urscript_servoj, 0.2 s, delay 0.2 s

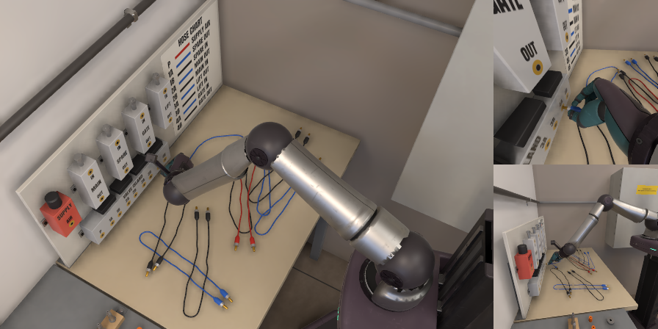R joints 21 71 15 70 81 -47 0, 712 -274 69, 62 -18 -76, -28 -96 0, 1, tips 16 36 124, 16 59 125, 7 45 64, -10 42 57, -22 41 52. Torso joints 792. Base. Camera 245 507 1280, 16 -57 -80, -96 -27 0
servoj([0.3741, 1.2447, 0.2537, 1.2133, 1.4052, -0.8224, 0.0004])
rq_move(252)
set_thumb([0.016, 0.036, 0.124])
set_index([0.016, 0.059, 0.125])
set_middle([0.007, 0.045, 0.064])
set_ring([-0.010, 0.042, 0.057])
set_little([-0.022, 0.041, 0.052])
set_torso([0.792])
set_base([0.000, 0.000, 0.0000])

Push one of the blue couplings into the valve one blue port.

servoj([0.3674, 1.2657, 0.2639, 1.1665, 1.4432, -0.8488, -0.0319])
rq_move(255)
set_thumb([0.016, 0.043, 0.122])
set_index([0.017, 0.051, 0.123])
set_ring([-0.011, 0.043, 0.057])
set_little([-0.022, 0.041, 0.051])
